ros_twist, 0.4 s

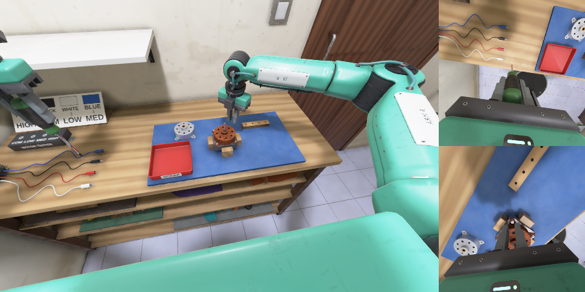R 615 -151 120, 2 0 -100, -68 -73 -1, 15. L 491 352 301, 0 -1 -100, -2 -100 1, 29. Base. Head -10 50. Camera 131 -11 548, 63 -11 -77, -17 -98 0

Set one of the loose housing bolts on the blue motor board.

right_twist: {linear: {x: 0.000, y: 0.003, z: -0.013}, angular: {x: -0.01, y: 0.03, z: -0.05}}
right_gripper: {position: 0.015}
left_twist: {linear: {x: 0.000, y: -0.002, z: 0.001}, angular: {x: 0.00, y: 0.00, z: 0.00}}
left_gripper: {position: 0.000}
cmd_vel: {linear: {x: 0.000, y: 0.000}, angular: {z: 0.000}}
head: {pan: 0.00, tilt: 0.00}
